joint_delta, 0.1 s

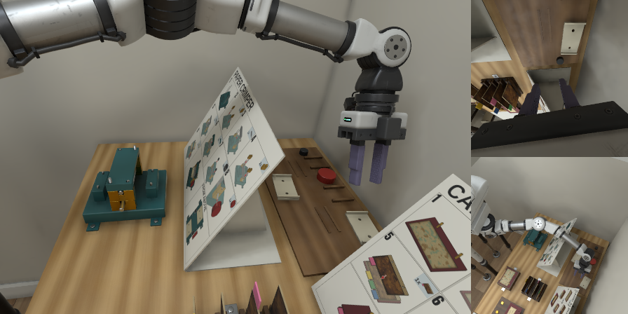R joints -19 105 120 49 35 77 -104, 898 -113 178, -11 -38 -92, 99 -10 -8, 38. Torso joints 682. Base. Camera 501 -381 480, 35 75 -57, 92 -38 7

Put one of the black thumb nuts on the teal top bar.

R568468602435431456544500 T504 B500500500
